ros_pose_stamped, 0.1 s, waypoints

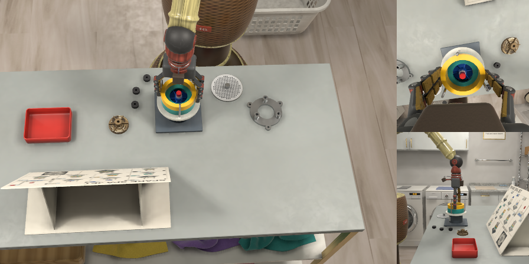R 578 -32 123, 0 0 -100, 9 -100 0, 106. Base. Camera 1419 79 1522, -46 -2 -89, -14 99 5
pose: {position: {x: 0.5783, y: -0.0318, z: 0.1228}, orientation: {x: -0.999, y: -0.045, z: 0.001, w: 0.001}}
gripper: {position: 0.1059}
base: {forward: 0.0000, left: 0.0000, turn_left: 0.000}

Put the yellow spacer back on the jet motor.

pose: {position: {x: 0.5788, y: -0.0315, z: 0.1230}, orientation: {x: -0.999, y: -0.041, z: 0.001, w: 0.000}}
gripper: {position: 0.1210}
base: {forward: 0.0003, left: -0.0007, turn_left: 0.000}
